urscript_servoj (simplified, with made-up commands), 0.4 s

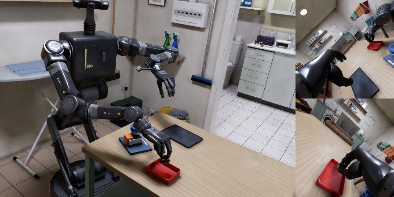R joints 52 6 -39 61 13 -45 23, 707 -47 887, 35 8 -93, 91 22 36, 5, tips 15 36 124, 24 56 125, 6 56 125, -10 43 56, -22 42 51. L joints 68 69 -74 140 19 -65 69, 447 206 1023, 47 -2 -88, -86 21 -46, 69, tips 16 -4 125, 23 -89 126, 6 -89 126, -10 -40 66, -22 -39 59. Torso joints 309. Base. Camera 1329 -766 1541, -67 63 -39, 66 75 9
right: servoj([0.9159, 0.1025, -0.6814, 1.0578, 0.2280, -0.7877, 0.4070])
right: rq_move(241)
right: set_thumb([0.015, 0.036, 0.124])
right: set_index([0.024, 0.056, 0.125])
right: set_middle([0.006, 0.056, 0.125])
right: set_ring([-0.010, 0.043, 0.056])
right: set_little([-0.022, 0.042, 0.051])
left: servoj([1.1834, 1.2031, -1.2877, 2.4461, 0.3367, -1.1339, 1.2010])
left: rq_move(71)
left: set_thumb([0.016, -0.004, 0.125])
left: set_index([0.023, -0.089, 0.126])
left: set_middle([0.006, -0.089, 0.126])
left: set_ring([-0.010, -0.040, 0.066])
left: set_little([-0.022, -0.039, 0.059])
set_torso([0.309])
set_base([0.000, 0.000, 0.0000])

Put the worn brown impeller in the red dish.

right: servoj([0.9229, 0.0971, -0.6817, 1.0317, 0.2424, -0.7817, 0.3971])
right: rq_move(255)
right: set_thumb([0.015, 0.045, 0.121])
right: set_index([0.022, 0.051, 0.123])
right: set_middle([0.006, 0.052, 0.123])
left: servoj([1.1825, 1.2015, -1.2878, 2.4483, 0.3351, -1.1367, 1.2022])
left: set_thumb([0.016, -0.005, 0.125])
left: set_little([-0.021, -0.039, 0.059])
